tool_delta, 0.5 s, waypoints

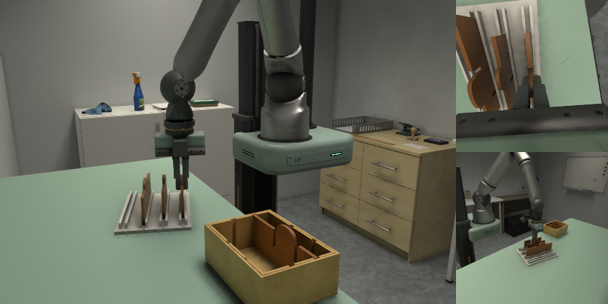R -111 290 852, 0 100 0, 99 0 12, 5. Camera 361, 0 24 97, 100 1 0

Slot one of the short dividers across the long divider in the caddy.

R490506434500500500495
